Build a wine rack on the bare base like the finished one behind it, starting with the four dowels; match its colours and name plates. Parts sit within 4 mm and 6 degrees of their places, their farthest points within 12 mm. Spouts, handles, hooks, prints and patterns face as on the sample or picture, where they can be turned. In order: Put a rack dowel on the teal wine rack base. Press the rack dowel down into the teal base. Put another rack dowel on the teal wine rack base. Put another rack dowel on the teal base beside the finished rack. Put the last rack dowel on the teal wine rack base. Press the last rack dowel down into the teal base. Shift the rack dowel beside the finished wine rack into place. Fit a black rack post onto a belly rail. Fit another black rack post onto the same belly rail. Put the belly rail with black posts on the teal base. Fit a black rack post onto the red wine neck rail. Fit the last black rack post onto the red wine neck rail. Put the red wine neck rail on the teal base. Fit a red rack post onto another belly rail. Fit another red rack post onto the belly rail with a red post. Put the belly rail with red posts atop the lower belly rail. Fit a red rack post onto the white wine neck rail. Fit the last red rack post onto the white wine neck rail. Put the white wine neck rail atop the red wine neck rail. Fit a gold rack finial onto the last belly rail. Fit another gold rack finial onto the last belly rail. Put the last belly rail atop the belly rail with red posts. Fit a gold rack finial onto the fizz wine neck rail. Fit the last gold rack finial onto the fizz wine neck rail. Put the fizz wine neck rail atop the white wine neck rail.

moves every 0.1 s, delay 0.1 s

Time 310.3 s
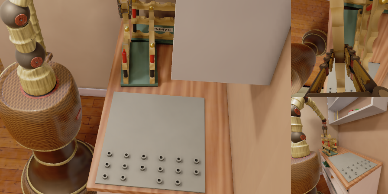C551 R473788622501600499600499505025e396681561

R475520536
R484522522
R492519510
R497510501
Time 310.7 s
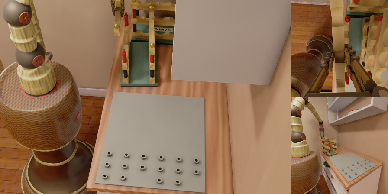C551 R465797635500600499600500500025e397683567

R498502499
hold
hold
hold
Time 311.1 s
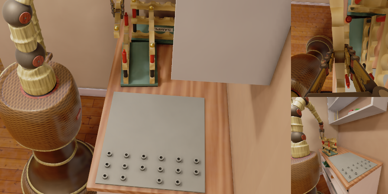C551 R465799635500600500600500500025e398684568

hold
R503499492
R507502484
R511504476
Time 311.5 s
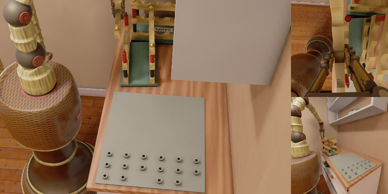C551 R466800634500600500600500500025e398684568

R513506472500500499500
R513507473
R511508477
R507508485
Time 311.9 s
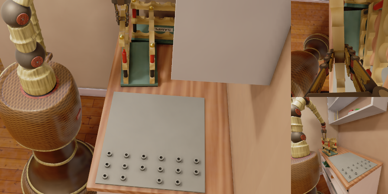C551 R472803623500600500600500500025e399684565

R502509492
R499508497
R498506499
R499505499
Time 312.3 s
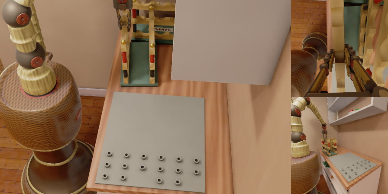C551 R473808620500600500600500500025e401684565

R499504499
R498504499
R497506498
hold
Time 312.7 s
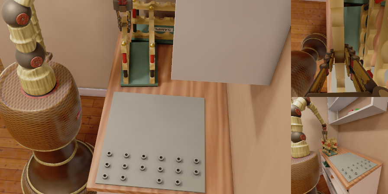C551 R473810620501600501600499500025e402685565

hold
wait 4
R498504498
R497504498498500501500
hold
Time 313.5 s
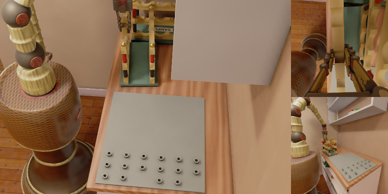C551 R473810620500600501600500500025e402685565

R498503498
hold
hold
R498502500499500500500
R498501502
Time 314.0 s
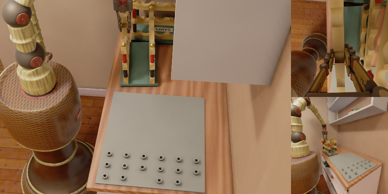C551 R473810620500600501600500500025e402685566

R498502502
hold
hold
R498502496
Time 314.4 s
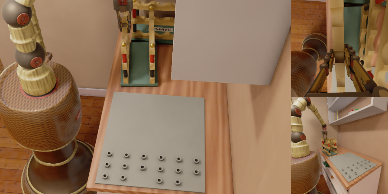C551 R473810621500600501600500500025e403685566

R498501492
R498502492
hold
hold
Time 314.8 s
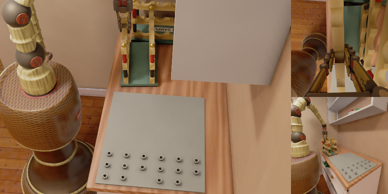C551 R473810620500600501600500500025e402685565

hold
R496502499499499500500
R496501501
R496502501
hold
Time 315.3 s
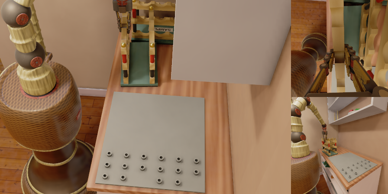C551 R473810620500600501600500501025e402685565

R497502500499499501500
hold
R498502499
hold
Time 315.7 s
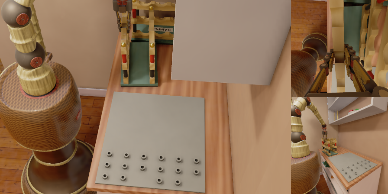C551 R473810620500600501600500501025e402685565

hold
R500502499499501500500
R502501499499502500500
R501502499499502500500
R500502498
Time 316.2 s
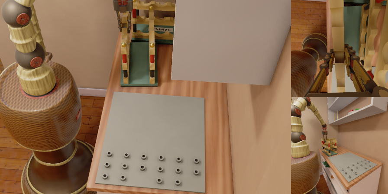C551 R474810620500600501600500500025e403685566

hold
R498502498
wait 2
R498500499
R498498500499500500500
R498496500
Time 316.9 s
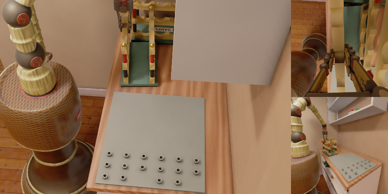C551 R474810620500600501600500499025e403685566

R498495500498500500500
R499493499497500500500
R499493499
R499492498
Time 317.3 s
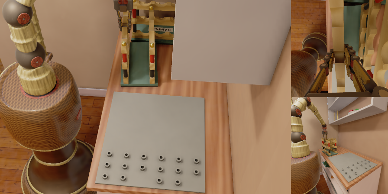C551 R474810621500600499600500499025e402685566

R498491498
R498492498
hold
R499497499498500500500
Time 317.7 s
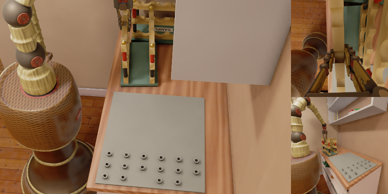C551 R474808621500600499600500499025e402685565

hold
hold
R499499499
R499500499
